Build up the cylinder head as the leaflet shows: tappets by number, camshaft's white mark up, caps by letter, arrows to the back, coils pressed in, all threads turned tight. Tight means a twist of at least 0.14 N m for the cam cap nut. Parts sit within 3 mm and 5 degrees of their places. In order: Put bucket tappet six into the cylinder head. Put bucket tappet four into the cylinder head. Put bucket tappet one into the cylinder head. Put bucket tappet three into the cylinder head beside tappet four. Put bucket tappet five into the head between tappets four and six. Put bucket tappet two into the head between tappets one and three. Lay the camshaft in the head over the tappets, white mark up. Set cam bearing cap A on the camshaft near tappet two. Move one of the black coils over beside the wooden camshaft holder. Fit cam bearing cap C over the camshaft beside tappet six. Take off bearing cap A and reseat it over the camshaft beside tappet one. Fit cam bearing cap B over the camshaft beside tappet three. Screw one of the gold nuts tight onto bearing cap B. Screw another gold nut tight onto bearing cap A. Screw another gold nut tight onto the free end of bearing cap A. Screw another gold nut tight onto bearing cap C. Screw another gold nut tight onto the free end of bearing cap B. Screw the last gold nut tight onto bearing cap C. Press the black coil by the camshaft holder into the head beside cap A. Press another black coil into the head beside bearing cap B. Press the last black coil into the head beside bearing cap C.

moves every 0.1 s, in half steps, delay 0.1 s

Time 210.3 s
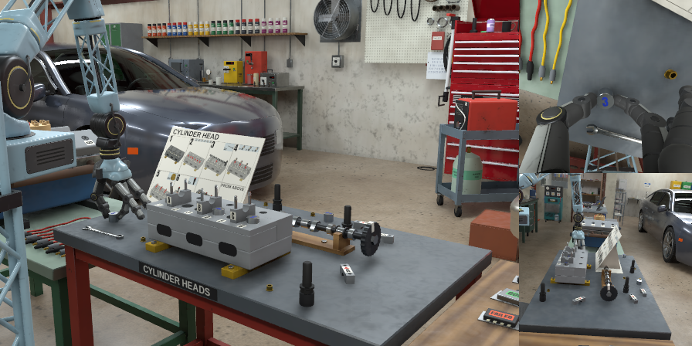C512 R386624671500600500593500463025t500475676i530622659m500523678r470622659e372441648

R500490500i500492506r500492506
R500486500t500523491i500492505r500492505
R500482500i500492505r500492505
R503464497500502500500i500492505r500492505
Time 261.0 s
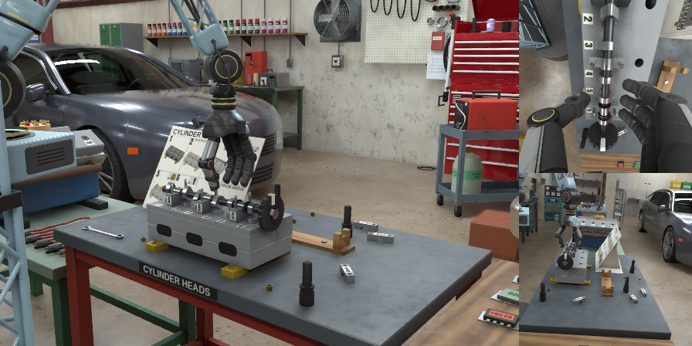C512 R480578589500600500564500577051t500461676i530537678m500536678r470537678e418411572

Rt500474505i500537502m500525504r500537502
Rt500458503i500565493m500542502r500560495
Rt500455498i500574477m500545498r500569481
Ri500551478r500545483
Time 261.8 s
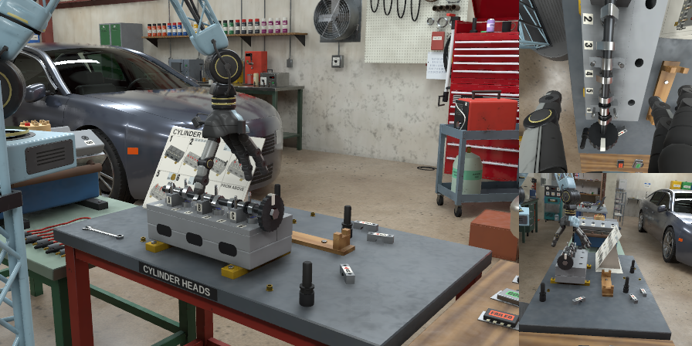C512 R480578589500600500564500577152t500409677i530622659m500590679r470620661e418411572

R509478496500496500500t500504499m500496499
R524462490500492500500t500507500m500492500
R557468477500484500500t500509500m500491500
R590482466500476500500t500510500m500490500
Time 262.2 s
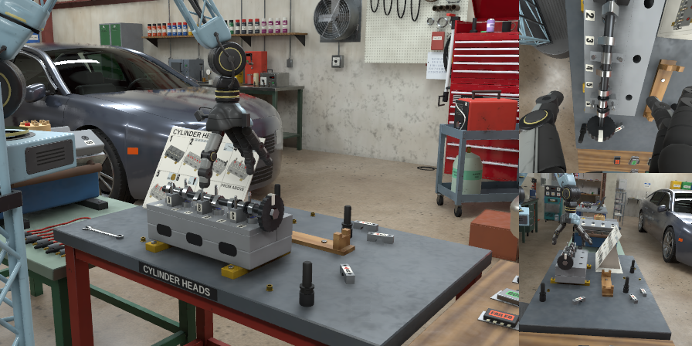C512 R484573588501600500560499580146t500414676i530625657m500583678r470625657e416410570

R608494458499472503500t500509500m500490500
R608498456498472501500t500508499m500489499
R604510458500472500500t500506499m500489499
R602524459502472499500t500506500m500489500
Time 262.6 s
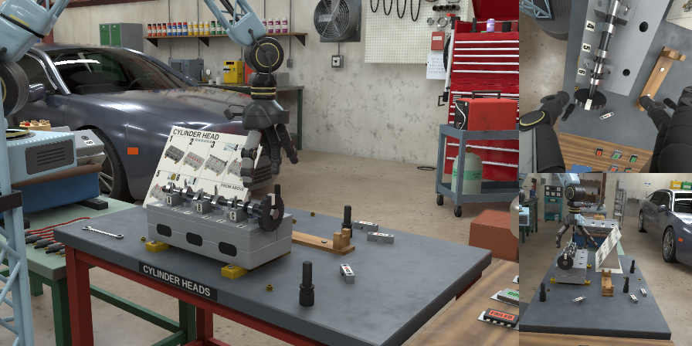C512 R503572580499600500545501590125t500424676i530625657m500572678r470625657e427416565

R600544459501474497500t500507500m500490500
R591558463499476498500t500508500m500494500
R582572469499478498500t500509500m500495500
R579580470501480497500t500509500m500495500
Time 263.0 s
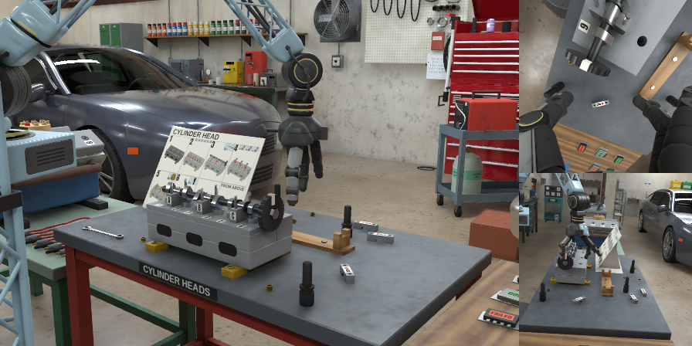C512 R526582570499600500523501597104t500432676i530625657m500559678r470625657e444429559

R574584470501480497500t500509500
R570584471499480498500t500501500m500494500
R567582473499482498500t500515500i500497503m500472497r500497503
R564578476500484496500t500499500i500500499m500500501r500499500
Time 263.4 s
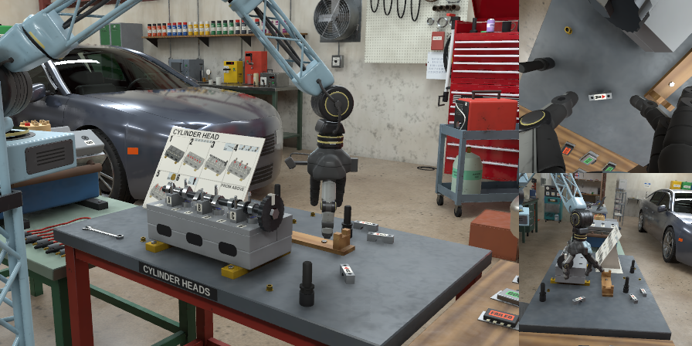C512 R542600564498600500508500600091t500439676i530625657m500553678r470625657e460447553

R552560479500486496500t500501499i500500499m500506500r500500499
R536542488501490497500t500502500i500502498m500511501r500502498
R517526495t500501500m500506500
R506518498499498498500t500501500m500503500
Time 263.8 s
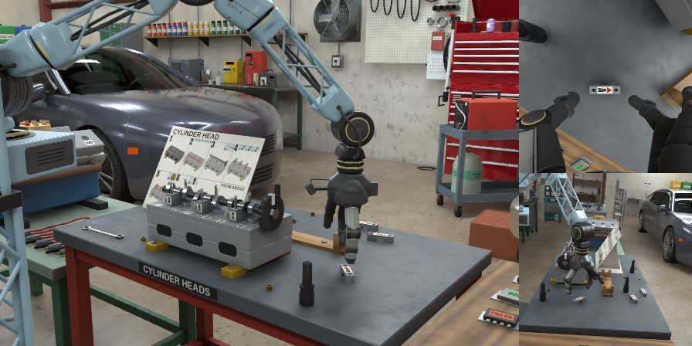C512 R552611560499600500500500600086t500442676i530624657m500552678r470624657e469462550

R500510500
R499506503
R498504501
hold
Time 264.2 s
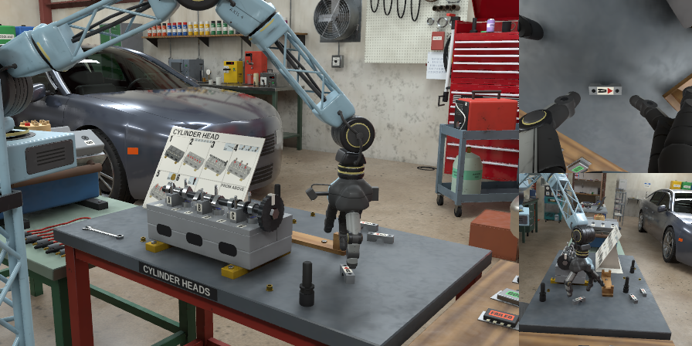C512 R553615560499600500499500600088t500443676i530625657m500554678r470625657e470464550

R500500500
R500500500
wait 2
R501522502500494500500
R501544502500490500500
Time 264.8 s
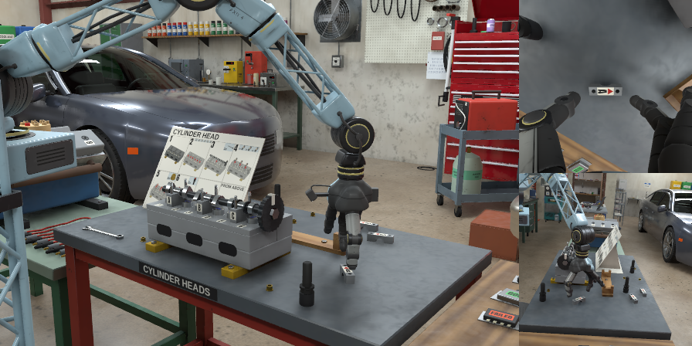C512 R553615559500600500498500600088t500443676i530625657m500554678r470625657e470465550

R501548502500492500500
R500532500
R500522500
R500518500
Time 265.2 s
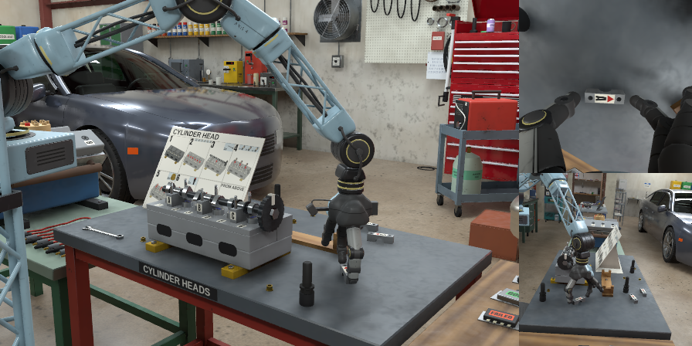C512 R553624560499600500493500600088t500443676i530625657m500554678r470625657e473471549

R500510500
hold
hold
R500500500t500503500m500497500
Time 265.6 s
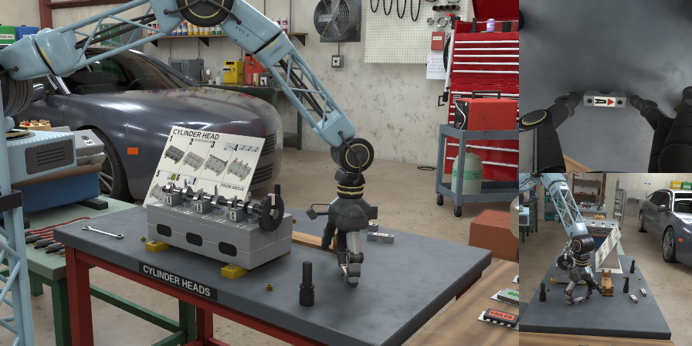C512 R553626560500600500494500600088t500443676i530625657m500554678r470625657e473472550

Rt500505500m500495500
hold
Rt500505500m500495500
Rt500505500m500495500
Rm500495500
Rt500505500m500495500
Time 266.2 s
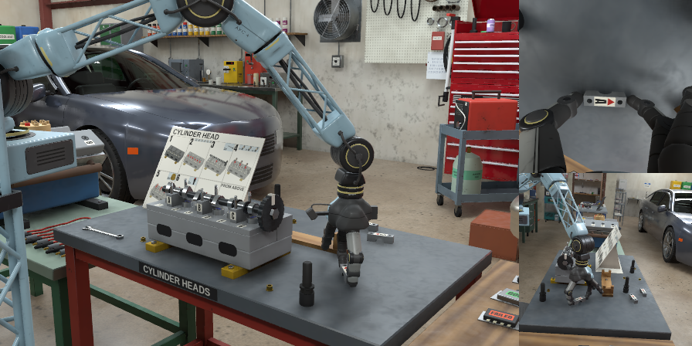C512 R553626560500600500494500600076t500449676i530625657m500548678r470625657e473472550

Rt500505500m500495500
Rt500505500m500495500
Rt500503499i500499501m500495499r500499501
Rt500509499i500494505m500486498r500494505
Rt500514497i500493506m500477495r500493506
R500496500t500516497i500492506m500475494r500492506
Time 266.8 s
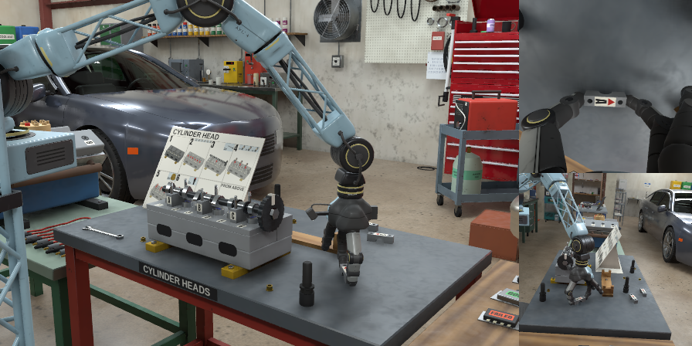C512 R553626560500600500494500600067t500453676i530622659m500543678r470622659e473472550

R500492500t500517497i500492506m500474494r500492506
R500486500i500492506r500492506
R500482500i500492505r500492505
R496470502i500492505r500492505
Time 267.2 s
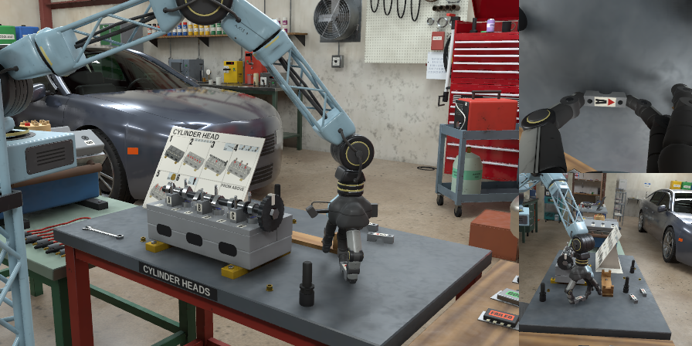C512 R553624560500600500494500600066t500454676i530612666m500543678r470612666e473471549

R489450505500502500500i500492505r500492505
R473426513500506500500i500492505r500492505
R454410525500508500500i500492505r500492505
R440402533500512500500i500492504r500492504
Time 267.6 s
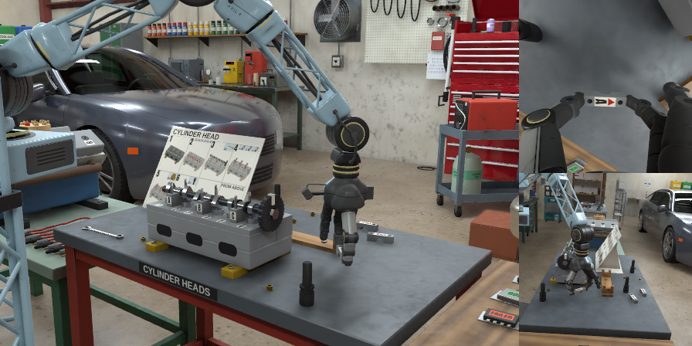C512 R549612562500600500496500600066t500454676i530603672m500543678r470603672e469462550

R434398535500514500500
R433398536501514502500
R433398536501512502500i500497501r500497501
R430404539499514503500
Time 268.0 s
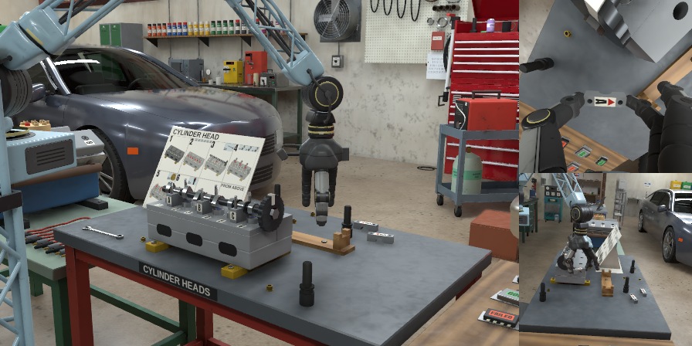C512 R535590569501600500506500600066t500454676i530596676m500543678r470596676e455441555

R422412542499516503500
R413424546501516502500
R404440550501518502500
R397460555500520504500
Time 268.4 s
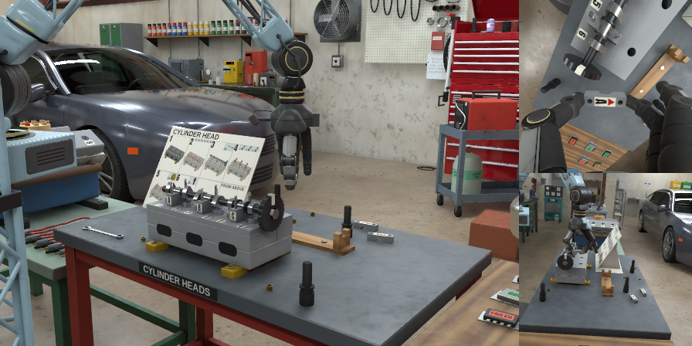C512 R518572578501600500518500598066t500454676i530594676m500543678r470594676e438423560

R393478561500522504500
R390490560501524502500
R388498558501522502500
R388504558501522502500
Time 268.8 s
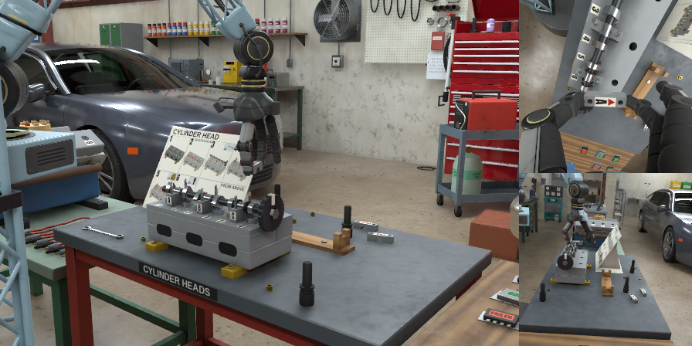C512 R495568591501600500534500594066t500454676i530594676m500543678r470594676e422413567

R390510560501522502500
R390512560501522502500
R390516558499522503500
R393520556499520503500
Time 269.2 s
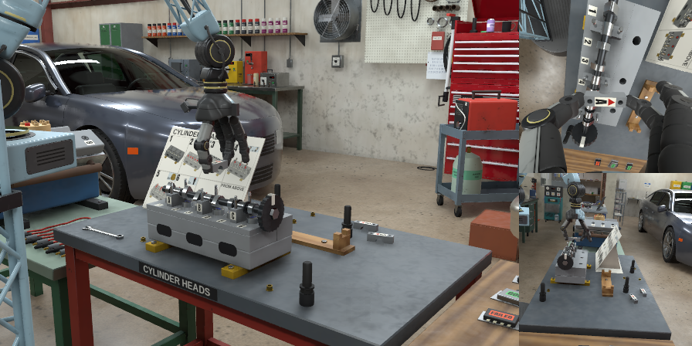C512 R471570604500600500550500587066t500454676i530594676m500543678r470594676e409407573

R398522557501520502500
R411518547500518500500
R430514535500514500500
R458512524501508502500
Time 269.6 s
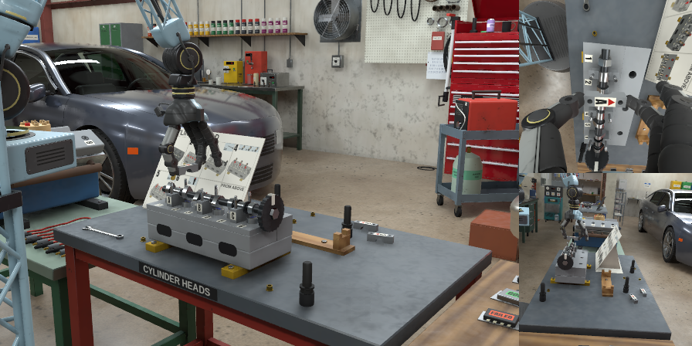C512 R452574614501600499561500580066t500454676i530594676m500543678r470594676e401405581

R485512510
R498512501
R499510498
R500506500
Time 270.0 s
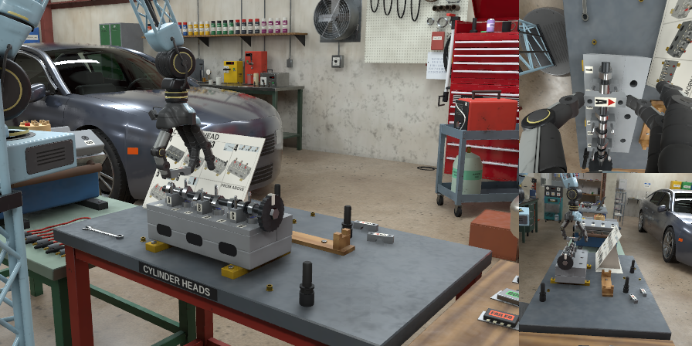C512 R447577617500600499563501577066t500454676i530594676m500543678r470594676e400406584

R500504500
hold
hold
hold
R499506498503500503500
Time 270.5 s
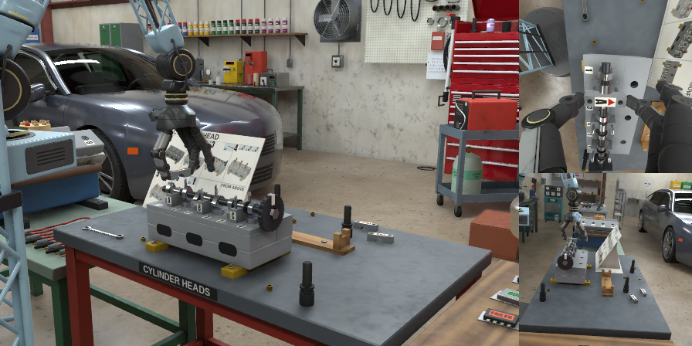C512 R447578617500600500563501577066t500454676i530594676m500543678r470594676e401406584

R499512498506502504500
R501514497
R499510498
R498508501
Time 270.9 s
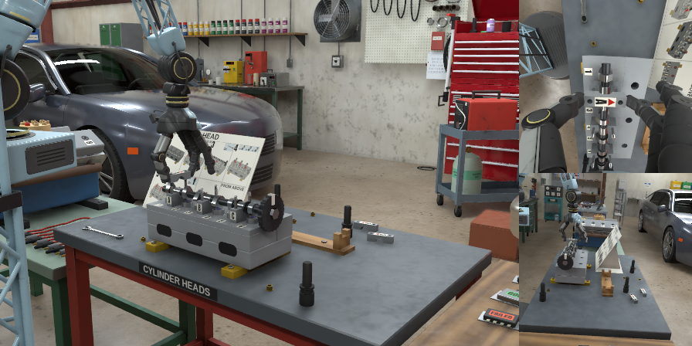C512 R447579617498600502564500577066t500454676i530594676m500543678r470594676e404407583

R500508500
hold
hold
hold
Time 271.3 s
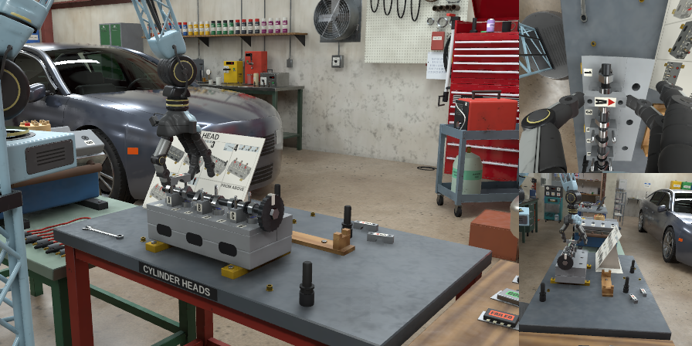C512 R446581617498600502564500577066t500454676i530594676m500543678r470594676e406408584

R500508500
R500518500
R500522500
R500520500
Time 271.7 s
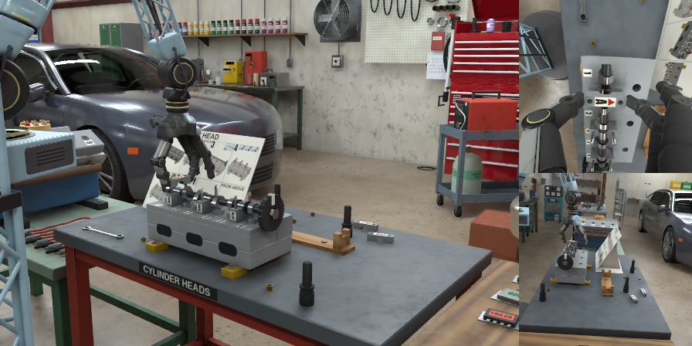C512 R446583617498600502564500577066t500454676i530594676m500543678r470594676e407409585

R500520500
R500518500
R500512500
hold
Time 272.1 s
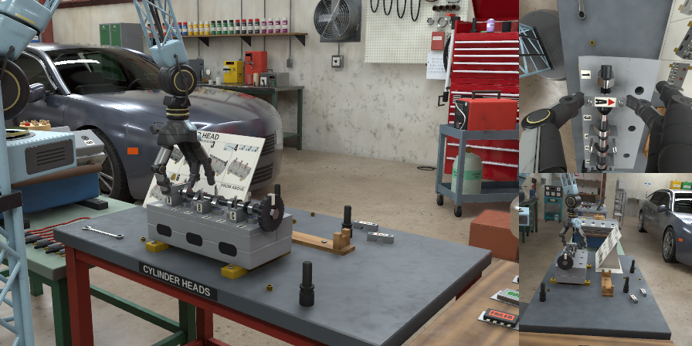C512 R446588617498600502564500577066t500454676i530594676m500543678r470594676e411412588

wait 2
R500502500
R500500500
R500496500
R500480500501500502500
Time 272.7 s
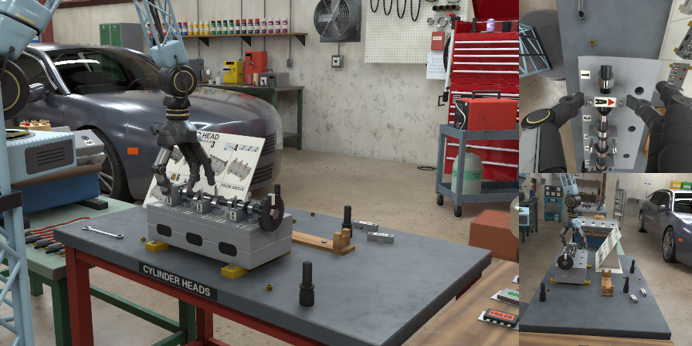C512 R447588617498600502564500577066t500454676i530594676m500543678r470594676e410412588

R504454498
R530446501504506500500
R573460505509514501500
R614476510513520501500t500519497m500478495
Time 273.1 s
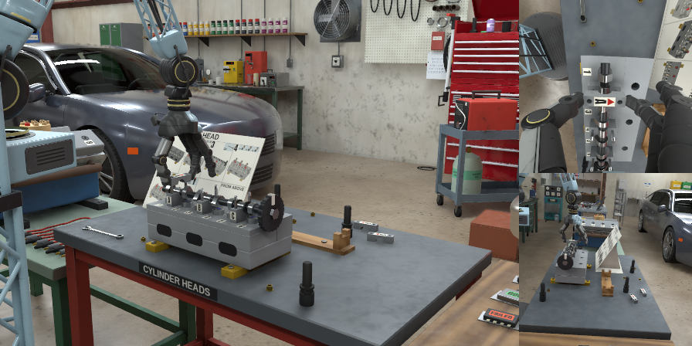C512 R448580616497600503565499576066t500452676i530594676m500541678r470594676e406408583

R632488518515522500500m500488497
R632496527517524500500m500498500
R616502526516524502500t500523497m500495500
R575498509511516500500t500501501i500508496m500515505r500508496
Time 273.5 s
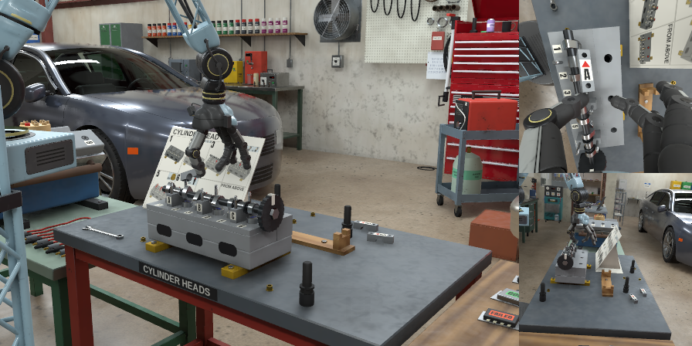C512 R473576618496599513575494566032t500463674i530594676m500519673r470594676e417412576

R530498499t500496502i500524486m500515505r500524486
hold
Ri500517489r500517489
Ri500512491r500512491
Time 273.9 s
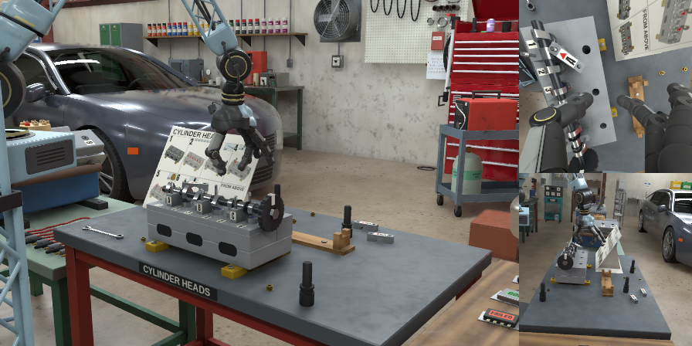C512 R482576619497598517580492560042t500466675i530613666m500532678r470613666e423415575

R504500500
R513498499503502501500
R536500498505508502500
R576502502508514503500
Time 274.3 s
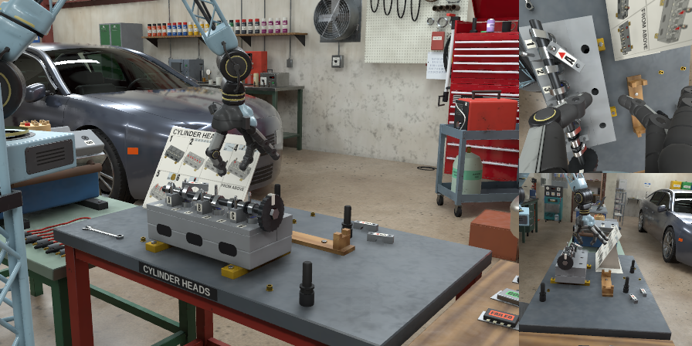C512 R484576619497598518580491559045t500465676i530624658m500533678r470624658e423415574

R606506507512518504500
R620512509515522505500
R621518505515522505500
R619526506513520506500
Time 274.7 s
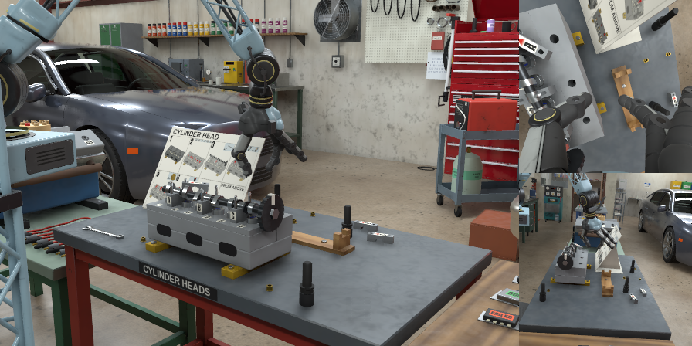C512 R504577620497597526587490548045t500465676i530624657m500533678r470624657e435423571

R615534507513520506500
R615542507516520507500
R614544505516520507500
R613546506515520505500
